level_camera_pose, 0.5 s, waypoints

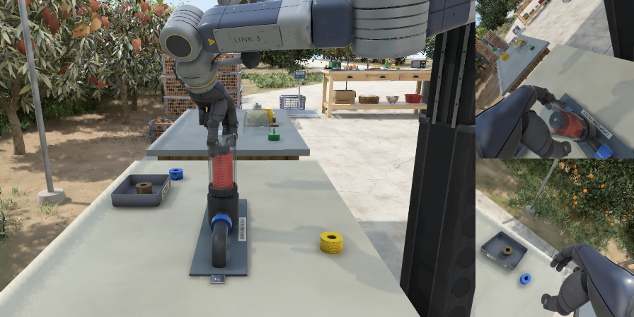R -123 73 1072, 1 100 0, -100 1 3, 50, tips 15 14 124, 24 79 125, 6 80 125, -10 40 66, -21 40 59. L -34 178 728, 0 100 -1, -31 -1 -95, 69, tips 16 -4 124, 24 -89 126, 6 -88 126, -10 -41 59, -22 -40 54. Base. Camera 369, 0 27 96, 100 1 0
R469518518501600500400501503050t500500500i500500500m500500500r500500500l500500500 L491545432500600499469499405069t500500500i500500500m500500500r500500500l500500500 B500500500

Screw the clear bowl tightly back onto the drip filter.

R470518518501600500400501503050t499501500 L492544432500600500557500418064t500497500i500502500m500502500r500499506l501500504
